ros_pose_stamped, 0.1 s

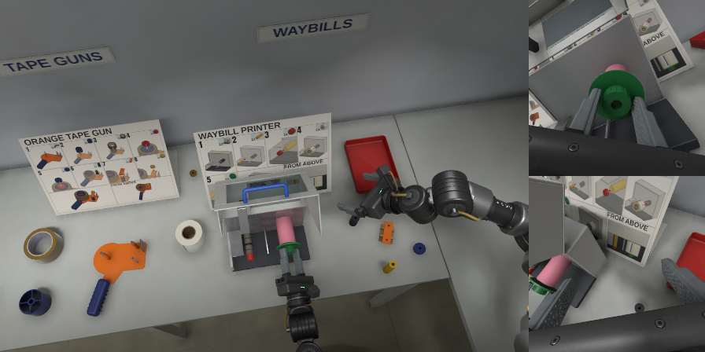R 612 -254 258, 64 30 -71, 43 -90 1, 110. L 560 -35 115, 97 -25 0, -19 -73 -66, 41. Camera 300 134 1293, 40 -16 -90, -40 -92 -2
right_pose: {position: {x: 0.6118, y: -0.2539, z: 0.2579}, orientation: {x: -0.900, y: -0.207, z: -0.375, w: 0.083}}
right_gripper: {position: 0.1100}
left_pose: {position: {x: 0.5599, y: -0.0354, z: 0.1148}, orientation: {x: -0.625, y: 0.331, z: -0.688, w: 0.162}}
left_gripper: {position: 0.0408}

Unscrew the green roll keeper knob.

right_pose: {position: {x: 0.6117, y: -0.2545, z: 0.2576}, orientation: {x: -0.900, y: -0.207, z: -0.375, w: 0.083}}
left_pose: {position: {x: 0.5600, y: -0.0357, z: 0.1146}, orientation: {x: -0.578, y: 0.408, z: -0.662, w: 0.249}}
left_gripper: {position: 0.0446}
